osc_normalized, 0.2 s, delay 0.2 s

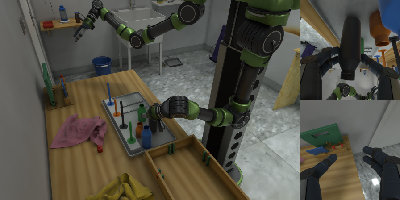R 631 -675 311, 70 -11 -71, -19 -98 -4, 56, tips 0 -37 145, 12 36 147, -12 36 147. L 430 32 118, -18 -68 -71, 97 -26 0, 40, tips 0 29 145, 12 -29 146, -12 -28 146. Base. Camera 790 755 786, -35 -74 -58, -90 43 0

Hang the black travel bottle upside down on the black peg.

[-0.005, 0.325, 0.008, 0.189, 0.035, 0.001, 0.10, 0.000, 0.000, 0.000, 0.000, 0.000, 0.000, 0.000, 0.000, 0.000, 0.023, 0.031, 0.270, 0.000, -0.290, -0.142, 0.60, 0.000, 0.000, 0.000, 0.000, 0.000, 0.000, 0.000, 0.000, 0.000, 0.000, 0.000, 0.000]
